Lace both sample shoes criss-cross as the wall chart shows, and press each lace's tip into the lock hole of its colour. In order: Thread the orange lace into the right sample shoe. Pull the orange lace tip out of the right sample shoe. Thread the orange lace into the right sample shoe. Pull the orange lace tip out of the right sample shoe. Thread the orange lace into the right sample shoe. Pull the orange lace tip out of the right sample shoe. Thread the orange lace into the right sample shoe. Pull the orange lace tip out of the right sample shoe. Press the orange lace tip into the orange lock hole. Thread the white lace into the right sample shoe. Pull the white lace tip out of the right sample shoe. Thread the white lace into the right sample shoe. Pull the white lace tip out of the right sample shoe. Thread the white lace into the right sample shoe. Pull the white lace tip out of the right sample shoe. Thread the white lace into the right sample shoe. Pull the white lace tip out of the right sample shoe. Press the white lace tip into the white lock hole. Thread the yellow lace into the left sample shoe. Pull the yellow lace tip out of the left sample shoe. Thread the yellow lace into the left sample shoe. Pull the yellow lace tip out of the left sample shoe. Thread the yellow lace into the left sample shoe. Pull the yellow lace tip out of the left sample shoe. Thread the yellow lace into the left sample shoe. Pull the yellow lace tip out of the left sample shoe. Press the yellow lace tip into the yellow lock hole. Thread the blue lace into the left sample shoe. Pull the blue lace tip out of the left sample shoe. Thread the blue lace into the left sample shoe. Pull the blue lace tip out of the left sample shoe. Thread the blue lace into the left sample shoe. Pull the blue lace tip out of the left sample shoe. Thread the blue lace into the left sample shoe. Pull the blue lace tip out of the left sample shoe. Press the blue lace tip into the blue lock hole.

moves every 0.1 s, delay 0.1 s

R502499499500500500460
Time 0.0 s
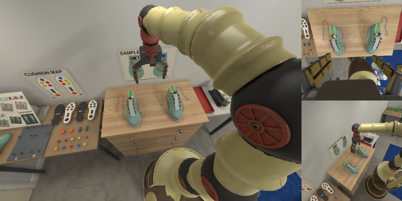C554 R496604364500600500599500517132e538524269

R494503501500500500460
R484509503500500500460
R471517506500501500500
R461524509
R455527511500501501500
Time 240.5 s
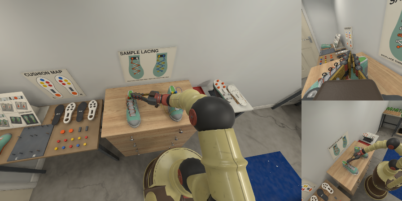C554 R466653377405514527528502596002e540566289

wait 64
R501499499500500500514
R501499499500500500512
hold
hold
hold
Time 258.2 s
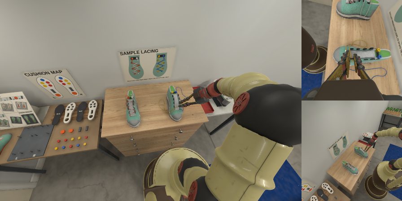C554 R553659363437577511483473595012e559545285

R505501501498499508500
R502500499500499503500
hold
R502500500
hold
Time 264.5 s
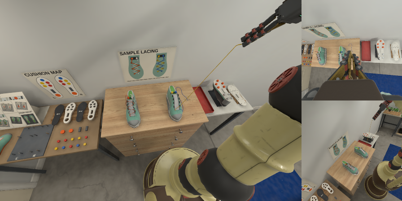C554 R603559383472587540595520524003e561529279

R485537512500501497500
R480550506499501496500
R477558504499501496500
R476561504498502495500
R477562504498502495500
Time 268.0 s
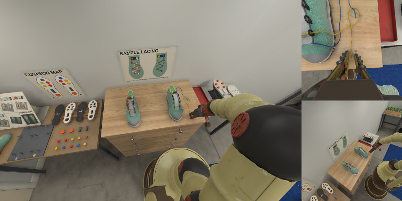C554 R576682353496596526599500516018e549542272

R498498520478500496500
R499501514485500497500
R500501507493500498500
R502500501498500500500
hold
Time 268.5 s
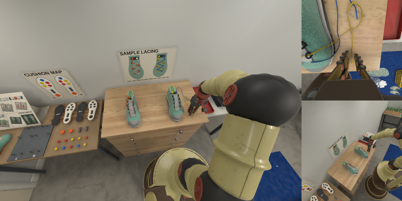C554 R576683359501600500599499516018e553544286

hold
hold
hold
hold
R500505498500495500500
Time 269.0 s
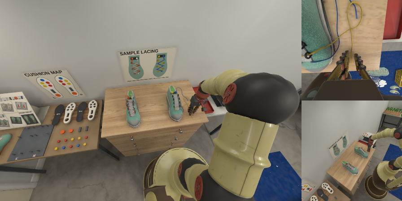C554 R575682360500600500599500516018e553544287

R499511496500491500500
R499513496500492500500
R501509499
R501505500
R501504499500500500491
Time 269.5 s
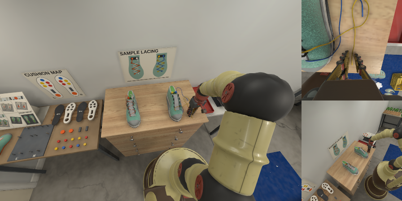C554 R575687359500600500597500525018e553545289

R501504499500500500491
R501504499500500500491
hold
R502503499500500500485
hold
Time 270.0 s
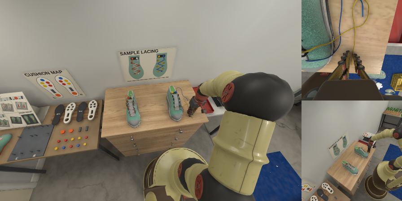C554 R575687359500600500597500525009e553545289

hold
hold
hold
hold
hold
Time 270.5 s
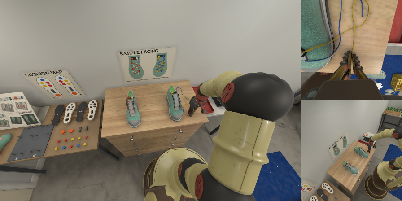C554 R575687359500600500597500525003e553545289

hold
hold
hold
R501491500500502500500
R500480500501505499500
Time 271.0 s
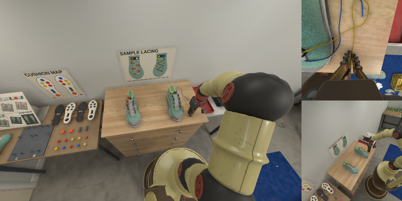C554 R575686359500600500597500524002e553545288

R498473502503515498500
R495475503504526498500
R493478504506533498500
R492479504507535499500
R491480504507535499500
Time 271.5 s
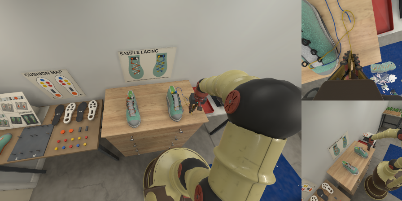C554 R572674361506600507598496480002e548540277

R492480505508535500500
R492481505508535501500
R492482504509535502500
R492483504509535502500
R492484504510535502500
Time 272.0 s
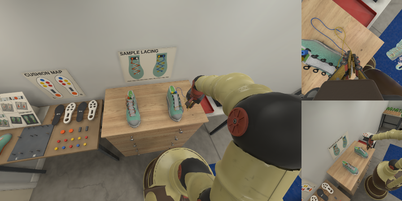C554 R567665363512598517567504426002e545538268

R492485505510535503500
R491485505511534504500
R491485505512534505500
R490486505512532505500
R486492506510526505500
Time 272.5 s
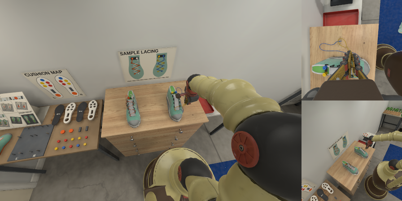C554 R562657366519594526513524404002e543538259

R481499507507518504500
R478504507503510502500
R480506507
R487506504
R494504502
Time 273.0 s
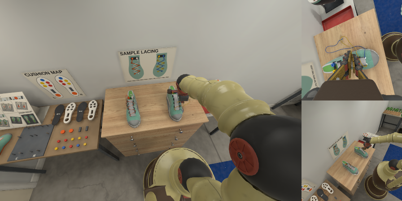C554 R552659369522593528496530405002e543539261

hold
hold
hold
hold
hold
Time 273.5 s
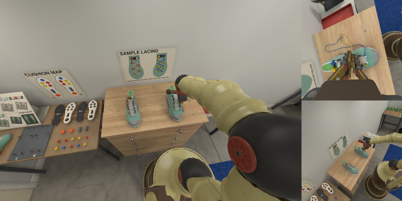C554 R551659369521593529496530405002e543540261

hold
hold
hold
hold
hold
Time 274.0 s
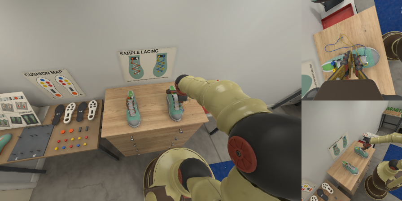C554 R551659369521593529496530405002e543540261

hold
hold
hold
hold
hold
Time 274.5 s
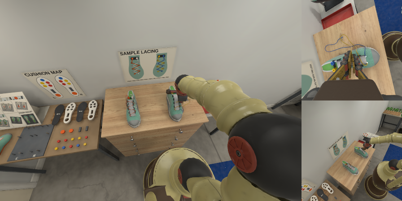C554 R551659369521593529496530405002e543540261

hold
hold
hold
hold
R500500499
R499501499
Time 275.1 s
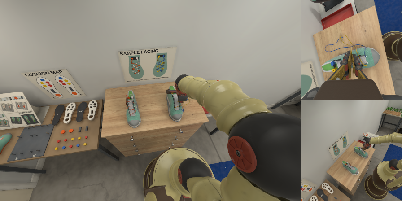C554 R551659369521593529496530405001e543540261

R498501499
R498501499
R497501499
R497501499
R497501500
